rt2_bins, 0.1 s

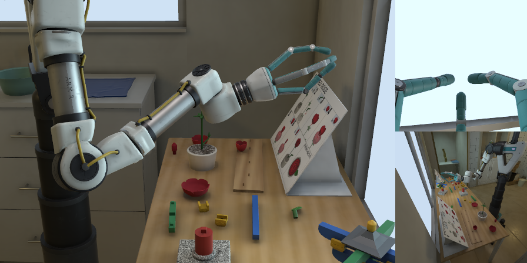R 616 -360 432, 88 -31 37, -43 -16 89, 24, tips 0 -18 200, 16 9 200, -16 9 200. Base. Camera -98 -1296 699, 35 86 -37, 93 -37 -1

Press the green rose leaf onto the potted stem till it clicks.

0 132 141 117 84 137 139 220 128 128 128 128 128 128 128 128 128 128 128 128
